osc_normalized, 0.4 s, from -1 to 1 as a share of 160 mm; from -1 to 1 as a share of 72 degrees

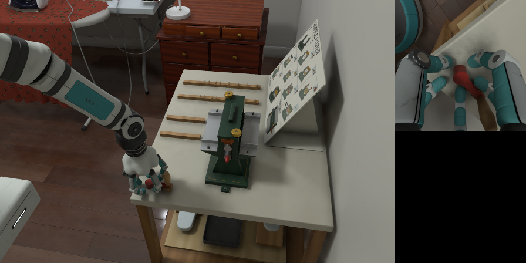R 373 400 20, 7 7 -100, 100 0 7, 46, tips 0 -31 146, 30 -10 146, 18 25 146, -18 25 146, -29 -9 146. Base. Camera 692 -231 835, -18 72 -67, 98 20 -5

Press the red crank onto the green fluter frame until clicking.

[0.000, 0.000, 0.000, 0.000, 0.000, 0.000, 0.53, 0.000, 0.022, 0.000, -0.022, 0.007, 0.000, -0.019, -0.025, 0.000, 0.011, -0.010, 0.000, 0.026, 0.006, 0.000, 0.000, 0.000, 0.000]
